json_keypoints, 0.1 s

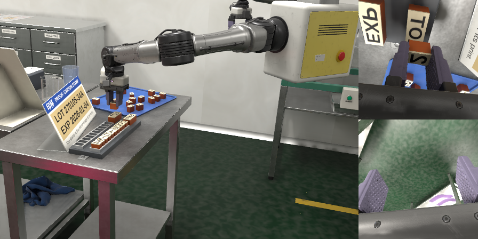R 561 -108 301, 0 0 -100, 0 -100 0, 94. L 292 679 92, 1 0 -100, 75 66 1, 26. Base. Camera -1077 1242 572, 80 -50 -35, -51 -86 5
{"right": {"points": [560.9, -108.4, 421.2, 560.9, -51.3, 301.2, 560.9, -165.3, 301.2]}, "left": {"points": [291.4, 678.6, 211.9, 309.4, 693.9, 92.0, 274.7, 663.5, 91.7]}, "base": [0.0, 0.0, 0.000]}

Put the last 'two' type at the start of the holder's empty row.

{"right": {"points": [561.1, -108.3, 421.0, 561.1, -51.3, 301.0, 561.1, -165.3, 301.0]}, "left": {"points": [254.5, 713.9, 206.0, 270.9, 728.2, 86.0, 239.2, 699.4, 85.9]}, "base": [0.0, -0.1, 0.000]}
